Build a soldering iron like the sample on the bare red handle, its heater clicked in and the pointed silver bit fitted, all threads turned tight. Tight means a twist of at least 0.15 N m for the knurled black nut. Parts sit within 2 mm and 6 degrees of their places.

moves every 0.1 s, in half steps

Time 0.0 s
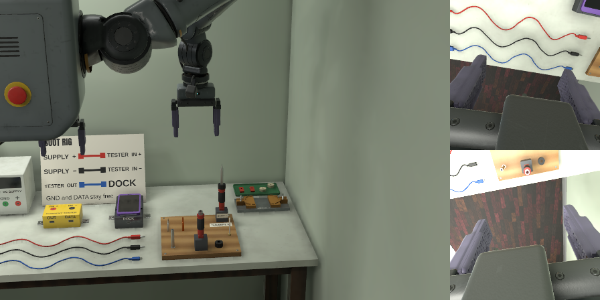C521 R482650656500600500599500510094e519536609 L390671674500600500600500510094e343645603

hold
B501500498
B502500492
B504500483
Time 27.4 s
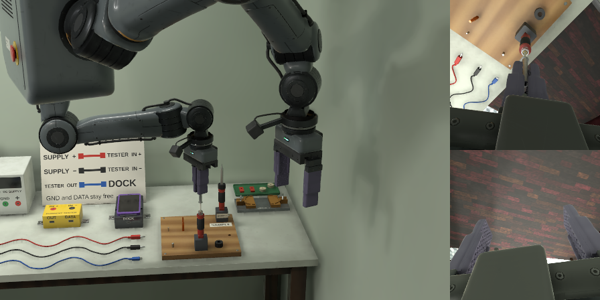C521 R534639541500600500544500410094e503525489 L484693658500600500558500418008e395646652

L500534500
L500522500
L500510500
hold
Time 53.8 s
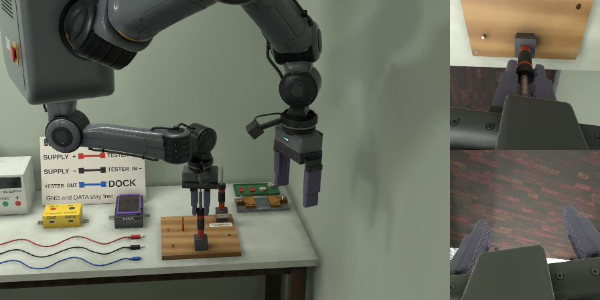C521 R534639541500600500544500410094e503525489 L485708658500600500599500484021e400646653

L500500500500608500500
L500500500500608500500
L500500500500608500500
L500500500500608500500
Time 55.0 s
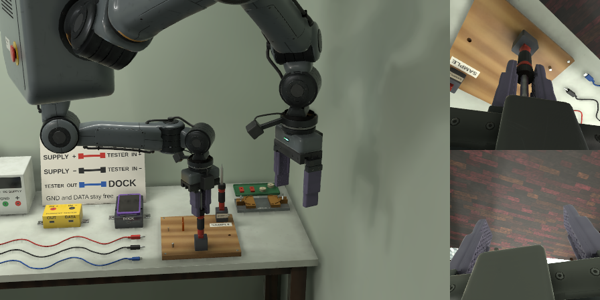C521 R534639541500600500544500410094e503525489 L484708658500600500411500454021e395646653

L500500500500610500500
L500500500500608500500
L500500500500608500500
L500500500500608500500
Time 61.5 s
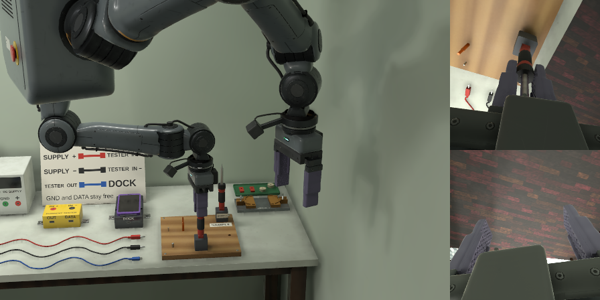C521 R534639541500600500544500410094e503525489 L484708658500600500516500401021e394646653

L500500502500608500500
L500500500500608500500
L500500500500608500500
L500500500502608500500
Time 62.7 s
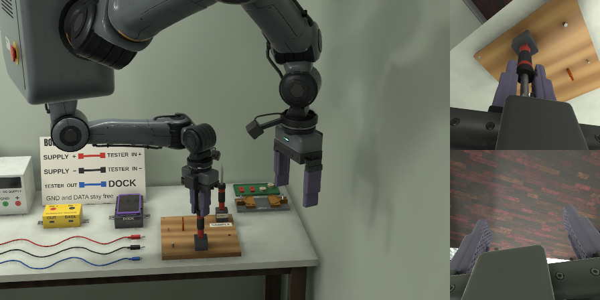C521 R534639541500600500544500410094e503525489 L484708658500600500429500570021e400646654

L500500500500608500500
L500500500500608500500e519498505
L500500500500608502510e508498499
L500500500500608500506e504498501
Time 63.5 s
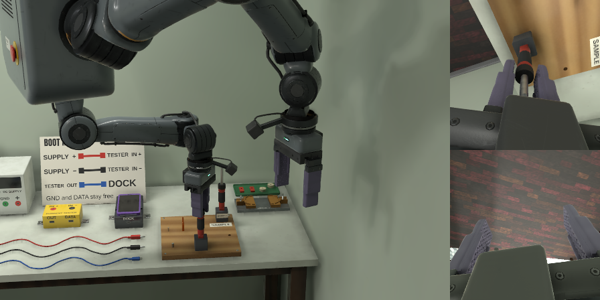C521 R534639541500600500544500410094e503525489 L484708658500600500542500591027e405645656

hold
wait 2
L500500500500452500500
L500500500500406500500
L498500500500392500500
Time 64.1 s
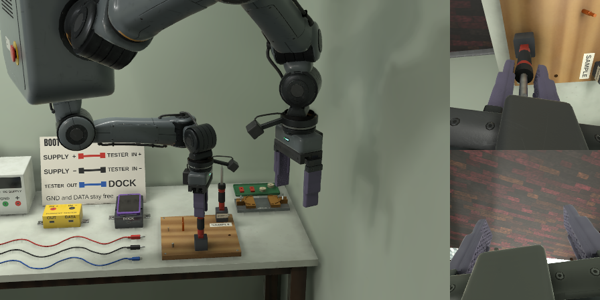C521 R534639541500600500544500410094e503525489 L484708658500600500508500600027e403646655

L500498500500392500500
L500500500502392500500
L500500500502392500500
L498500502500392498500
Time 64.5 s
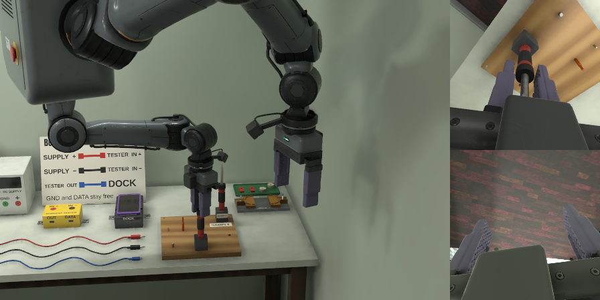C521 R534639541500600500544500410094e503525489 L485708658499600500431500573027e398646653

L500500500500392498500
L500500500500392500500
L500500500502392500500
L500500500502392500500
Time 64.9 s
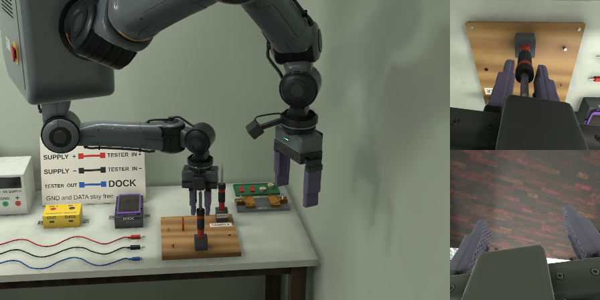C521 R534639541500600500544500410094e503525489 L484708658500600500400500498027e395646653

L500500500500392500500
L500500500500392500500
L500500500500392500500
L500500500502390500500
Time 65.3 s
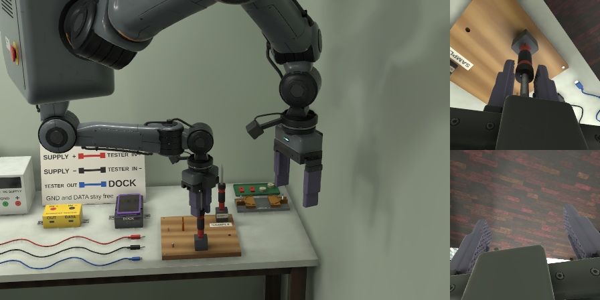C521 R534639541500600500544500410094e503525489 L484708658500600500435500424027e394646653

L500500498502392500500
L500500500500392500500
L500500500500392500500
L502500500500392500500
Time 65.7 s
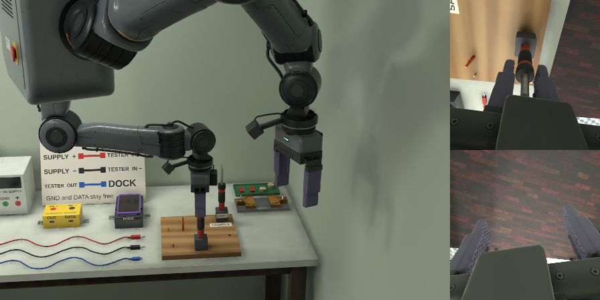C521 R534639541500600500544500410094e503525489 L484708658500600500513500401027e395646653

L502500500500392500500e520500501
L500500500502392500500
L500500500502392500500
L500500502500392500500
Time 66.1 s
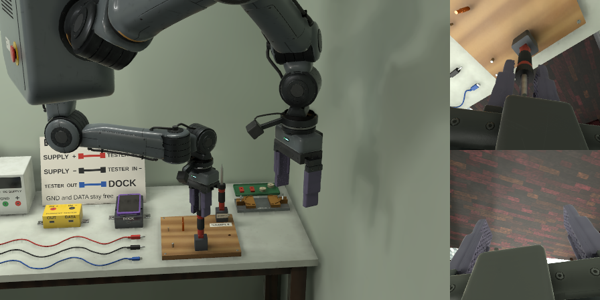C521 R534639541500600500544500410094e503525489 L484708658500600500582500443027e399646653

L500500498500392500500
L500500498500392500500
L500500500500392500500
L500500500500392500500e511496498
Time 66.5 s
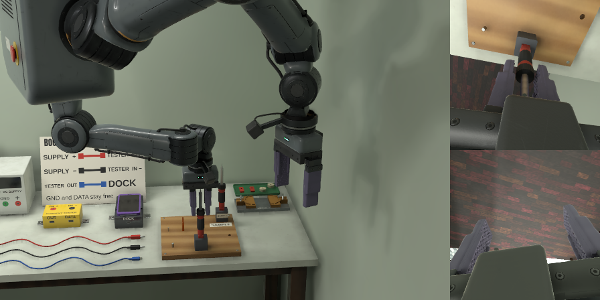C521 R534639541500600500544500410094e503525489 L484708658501600500597500523027e405646651

L500500500502392500500e497498506
L498500502500392502500e499500504
L500500502500392500489e502500500
L502500500500390500500e500500500
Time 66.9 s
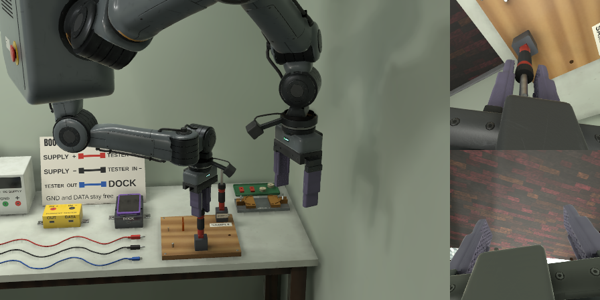C521 R534639541500600500544500410094e503525489 L485708658500600500549500587027e405646652

L500500500500398500500e498500502
L498500500500438500500
L498500500500480500500
L500500498500496500500
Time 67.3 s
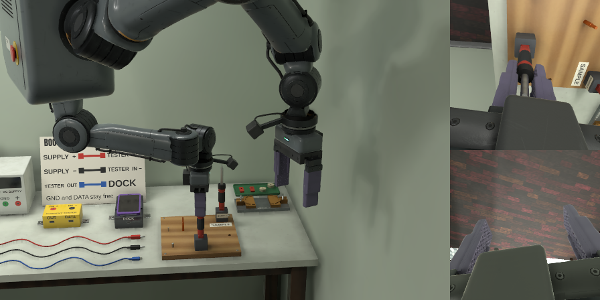C521 R534639541500600500544500410094e503525489 L484708658500600500502500600021e405646652

hold
hold
L500500500
hold
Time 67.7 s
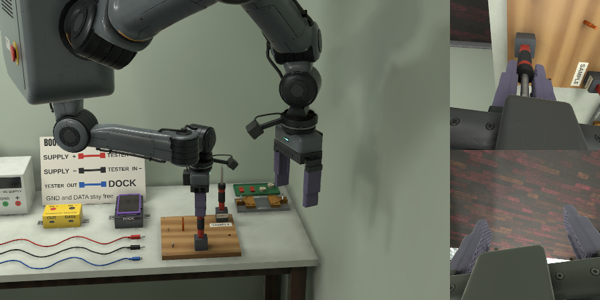C521 R534639541500600500544500410094e503525489 L484708658500600500502500600021e405646652

hold
hold
L500500500500548500500
L500500500500594500500
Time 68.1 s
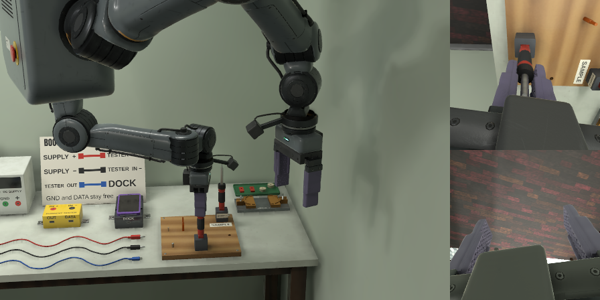C521 R534639541500600500544500410094e503525489 L485708658500600501516499599021e404646653

L500500500500608500500
L500500500500608500500
L500500500498608500500
L500500500500610500500
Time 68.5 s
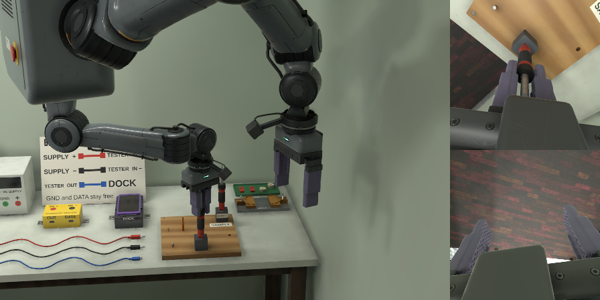C521 R534639541500600500544500410094e503525489 L485708658500600500584500555021e399646653

L500500500500610500500
L500500500500608502500
L500500500500608502500
L498500500500608500500
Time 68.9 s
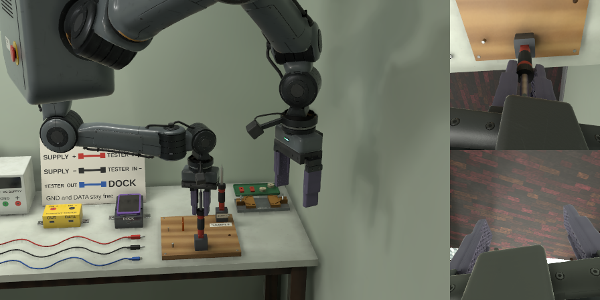C521 R534639541500600500544500410094e503525489 L485708658500600500597500474021e395646654

L498500500500608500500
L500500500500608502500
L500500502500608502500
L500500502500608500500
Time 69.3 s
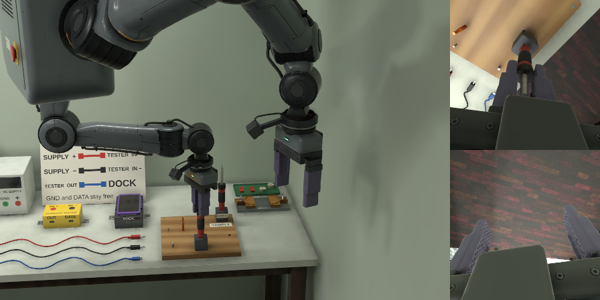C521 R534639541500600500544500410094e503525489 L485708658500600500545500411021e394646653

L500500500500608500500
L500500500502608500500
L500500500502608500500
L500500502500604500500
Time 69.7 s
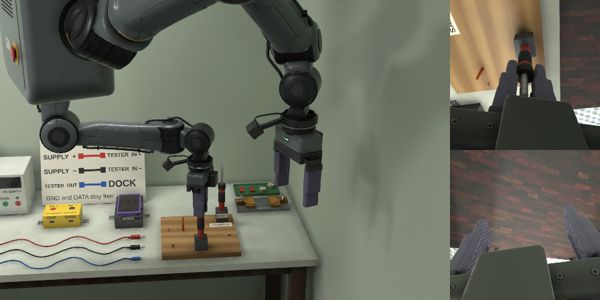C521 R534639541500600500544500410094e503525489 L484708658501600500465500406021e395646653

L500500500500580502500
L500500500500552500500
L500500500500488500500
hold
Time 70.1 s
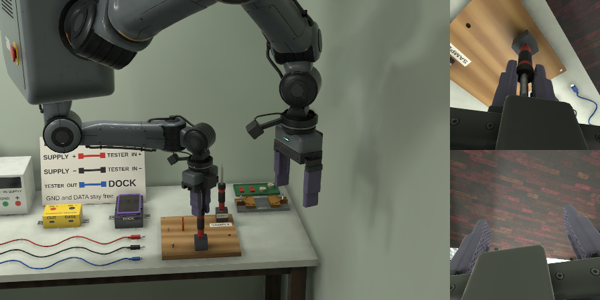C521 R534639541500600500544500410094e503525489 L484708658500600500438500421021e396646653

hold
hold
hold
L500500500500546500500
L500500500500592500510
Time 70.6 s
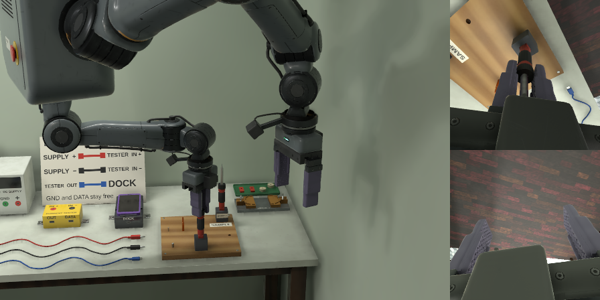C521 R534639541500600500544500410094e503525489 L484708658500600500431500428022e396646653

L500500500500608500506
L500500500500602500500
L500500500500562500500
L500500500500522500500
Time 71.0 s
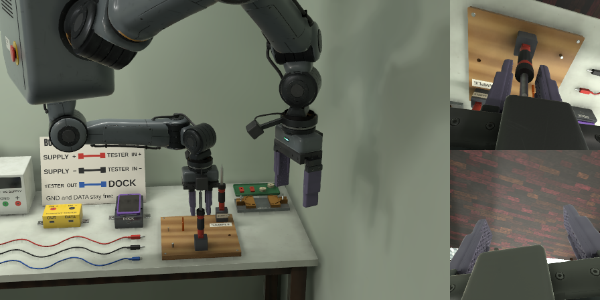C521 R534639541500600500544500410094e503525489 L484708658501600500401501487031e400646654

hold
hold
hold
hold
L500500500500452500500
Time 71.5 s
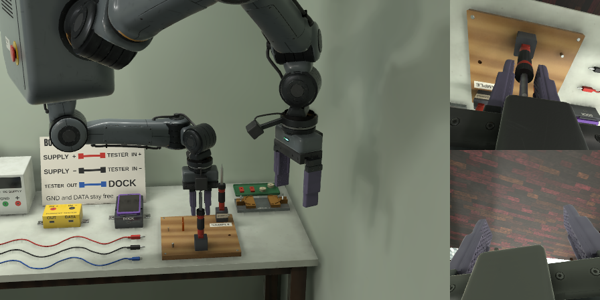C521 R534639541500600500544500410094e503525489 L484708658500600500401500484028e400646654

L500500500500406500500
L498500500500392500500
L500500500500392500500
L500500500500392500500
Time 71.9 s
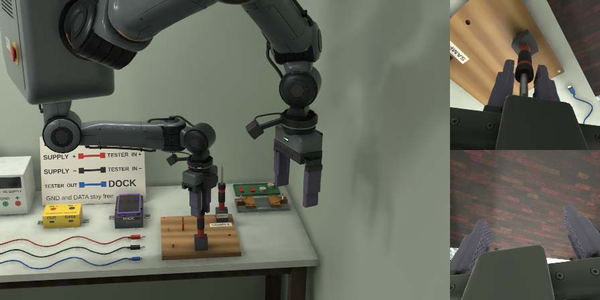C521 R534639541500600500544500410094e503525489 L484708658500600500445500417028e396646653

L500500500500392500500
L500500500500392500500
L500498500500398500522
L500484500500434500500
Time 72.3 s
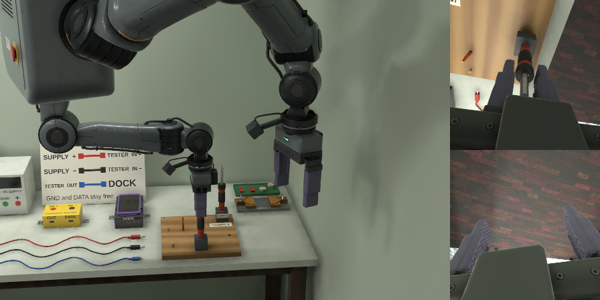C521 R534639541500600500544500410094e503525489 L484708658500600499519499402028e394646652

L500466500500470500500
L500442500500478500500
L500426500502474500500
L496428497502472500500
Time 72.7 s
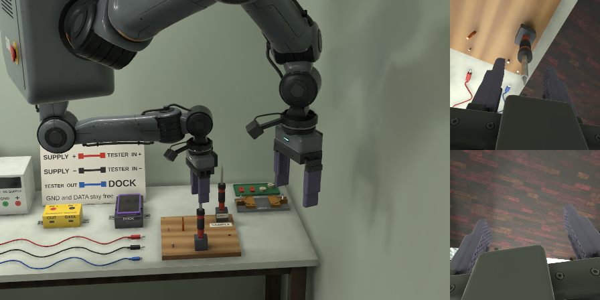C521 R534639541500600500544500410094e503525489 L484694658501600500538500407050e394646652

L491440492500474500500
L473454477500472500500
L458464462500470500500
L449476457500472502500
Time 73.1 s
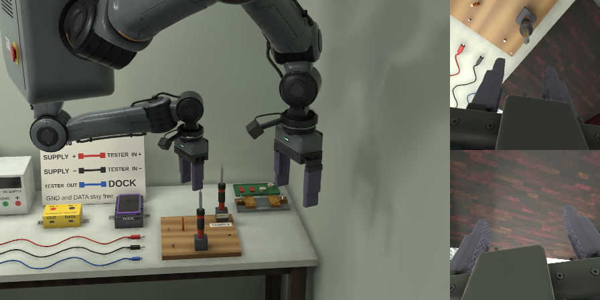C521 R534639541500600500544500410094e503525489 L477684652501600500557500418050e389646654

L450484457500476502500
L465490468500484500500
L477494480500492500500
hold
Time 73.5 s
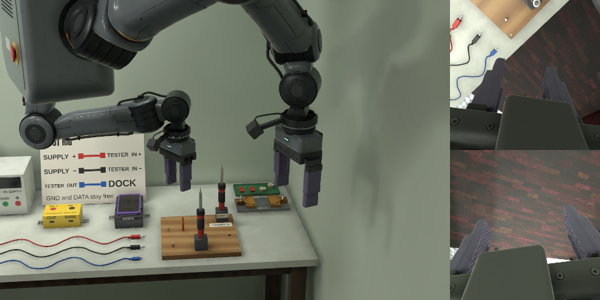C521 R534639541500600500544500410094e503525489 L470682646500600501566500424050e382645658

L498500498
hold
hold
hold
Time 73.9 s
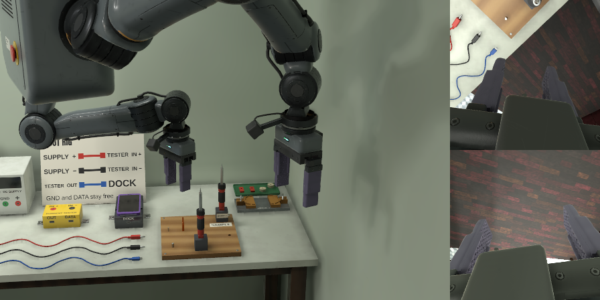C521 R534639541500600500544500410094e503525489 L470682646500600500565500424050e382645657

hold
hold
hold
hold
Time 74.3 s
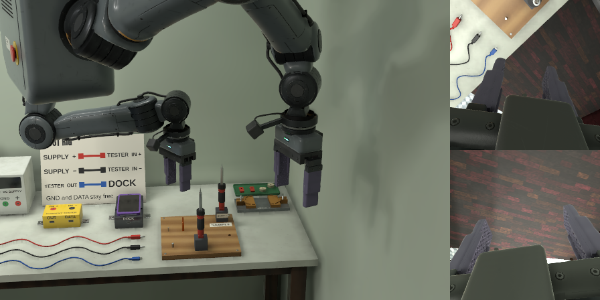C521 R534639541500600500544500410094e503525489 L470682646500600500565500424050e382645657

done
